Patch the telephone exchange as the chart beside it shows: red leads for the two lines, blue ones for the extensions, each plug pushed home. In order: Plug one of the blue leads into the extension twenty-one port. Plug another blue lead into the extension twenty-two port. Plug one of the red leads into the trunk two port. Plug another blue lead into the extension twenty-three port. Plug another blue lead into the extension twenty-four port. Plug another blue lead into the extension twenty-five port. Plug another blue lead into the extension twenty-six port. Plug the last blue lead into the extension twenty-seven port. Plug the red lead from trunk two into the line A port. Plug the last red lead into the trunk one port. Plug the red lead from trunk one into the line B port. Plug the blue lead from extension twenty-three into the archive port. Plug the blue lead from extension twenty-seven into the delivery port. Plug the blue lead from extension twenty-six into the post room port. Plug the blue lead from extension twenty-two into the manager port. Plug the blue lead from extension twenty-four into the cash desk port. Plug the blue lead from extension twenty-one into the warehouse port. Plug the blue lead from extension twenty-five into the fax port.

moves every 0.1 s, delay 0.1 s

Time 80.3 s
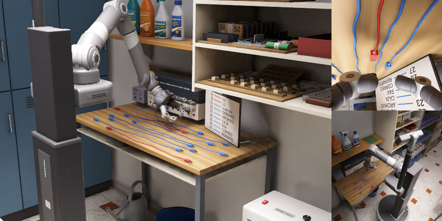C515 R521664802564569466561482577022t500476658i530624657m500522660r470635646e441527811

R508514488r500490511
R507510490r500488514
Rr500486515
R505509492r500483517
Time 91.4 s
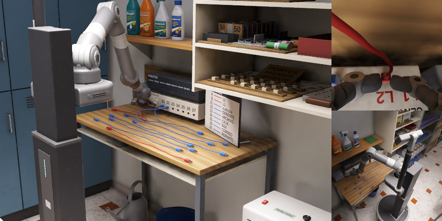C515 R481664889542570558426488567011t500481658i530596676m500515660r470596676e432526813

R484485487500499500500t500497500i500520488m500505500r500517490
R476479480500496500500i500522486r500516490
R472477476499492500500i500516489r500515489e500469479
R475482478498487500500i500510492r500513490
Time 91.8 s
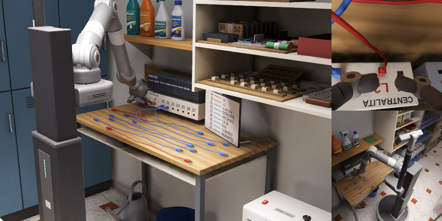C515 R474658884540570559424488564021t500477657i530614666m500521660r470611668e429519810

R480490483498483501500r500510492
R484496487498481501500i500503497
R487498488498481501500i500504496
R486498488498481501500r500501499
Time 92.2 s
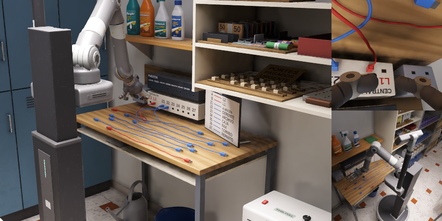C515 R465653876525572565412490546022t500476658i530621660m500522660r470623658e436510801

R486498489498481501500i500505496r500501499
R488499490498481501500i500503497
R489500492497481501500i500503497
R490500493497480501500i500501499
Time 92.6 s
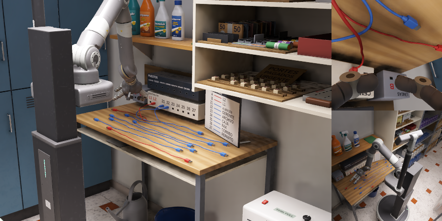C515 R458652871507574567402491520022t500476658i530624658m500522660r470624657e446507794

R492501494498480501500
R494503496498481501500
R495505498498481500500e539512481
R497506499498483500500e539515481
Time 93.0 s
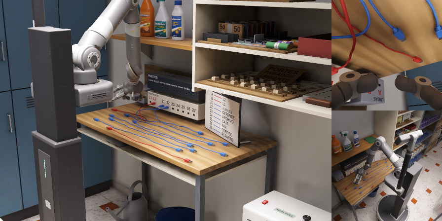C515 R453653868485576563401491488022t500476658i530625657m500522660r470625657e462509786

R501504501499486500500e531514485
R501504502499486500500e518511495
R501506503499485500500e502508507
R501508503498485500500e491507516
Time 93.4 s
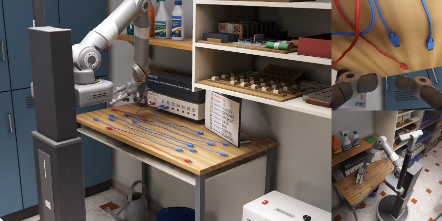C515 R453655868474578557405491469022t500476658i530625657m500522660r470625657e470513783

R501509503498484499500
R502509504498482499500
R503510505498481499500
R503511505498482498500
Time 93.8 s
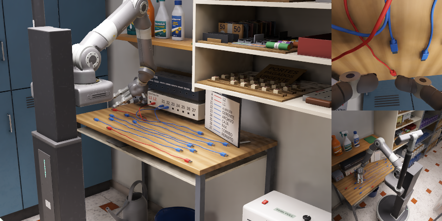C515 R453659870460579545418491443022t500476658i530625657m500522660r470625657e465519792

R499513503498483498500
R494515499499484498500
R490516496499489499500
R488514494500495500500
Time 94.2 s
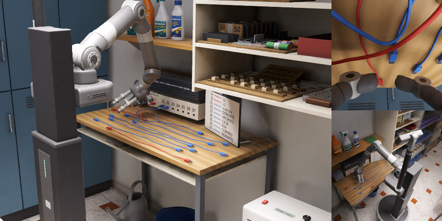C515 R452664870453581534433492426022t500476658i530625657m500522660r470625657e464525798

R491509495500498500500
hold
hold
R498507500500501500500
